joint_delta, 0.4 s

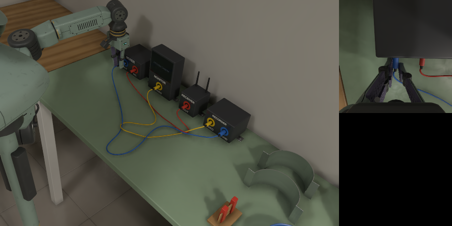R joints -43 96 80 78 87 97 161, 836 35 52, 8 -2 -100, -28 -96 0, 13. Torso joints 579. Base. Camera -264 -653 915, 71 27 -65, 45 -89 12

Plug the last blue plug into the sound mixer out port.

R514500503481511484506487 B500500500
